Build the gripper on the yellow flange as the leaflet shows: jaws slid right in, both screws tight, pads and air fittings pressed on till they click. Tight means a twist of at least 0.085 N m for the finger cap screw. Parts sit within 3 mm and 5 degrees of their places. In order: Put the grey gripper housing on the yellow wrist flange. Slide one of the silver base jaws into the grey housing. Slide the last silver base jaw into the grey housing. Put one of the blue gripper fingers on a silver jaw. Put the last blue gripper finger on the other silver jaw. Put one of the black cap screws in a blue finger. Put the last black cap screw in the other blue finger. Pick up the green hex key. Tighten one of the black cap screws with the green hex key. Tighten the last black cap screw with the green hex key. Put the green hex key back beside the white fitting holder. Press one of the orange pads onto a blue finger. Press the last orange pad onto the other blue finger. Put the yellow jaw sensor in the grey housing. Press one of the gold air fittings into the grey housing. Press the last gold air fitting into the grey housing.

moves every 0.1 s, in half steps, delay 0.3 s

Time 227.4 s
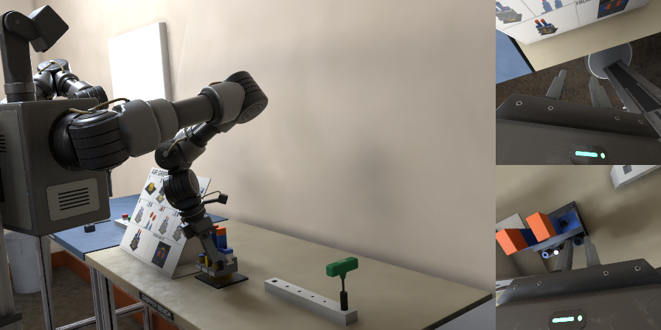C507 R472603577530594514541500409022e497500566 L390569633500600500509500400043e348475670

R543464445495500509500e476362436
R547474450495500509508e498410421
R552474447495502512500e545466374
R561474431495500512505e576502327
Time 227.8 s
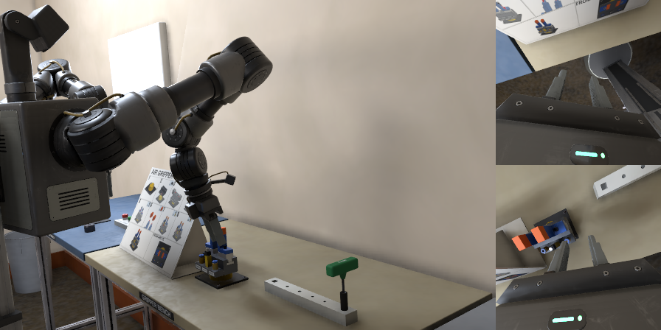C507 R477591568525596512542500409037e500482553 L390569633500600500509500400043e348475670

R564476425495500512500e570520319
R555480432496500510500e549530340
R533486457e528526394
R513494482497500503500
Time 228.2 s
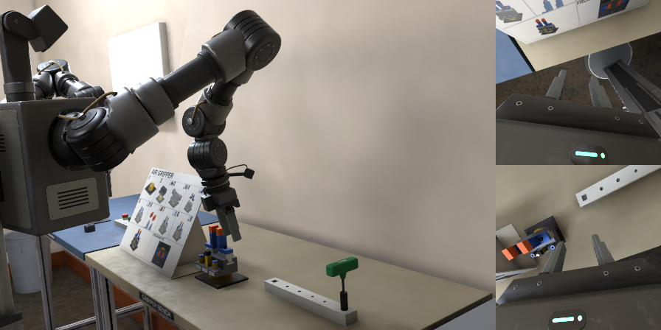C507 R487585558519598509541500409050e506470532 L390570633500600500509500400043e348475670

R501498499497500500500
hold
hold
hold
